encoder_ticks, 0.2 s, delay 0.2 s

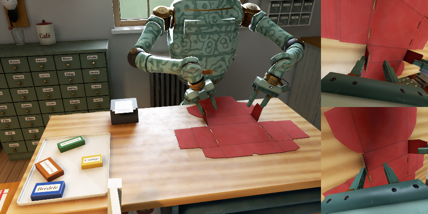R joints 66 34 -65 88 106 -90 -106, 525 -114 67, 2 42 -91, 2 91 42, 50. L joints 69 30 -69 83 109 -90 70, 531 95 66, -2 -41 -91, -4 -91 41, 50. Torso joints 322. Base. Camera 1484 -468 593, -88 13 -45, 16 99 -2
2798,2438,1304,3054,3258,1028,842,50,2834,2395,1265,2996,3290,1029,2840,50,322,0,0,2048

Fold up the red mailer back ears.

2781,2356,1286,2998,3199,1062,848,50,2818,2313,1246,2944,3232,1067,2850,50,322,0,0,2048
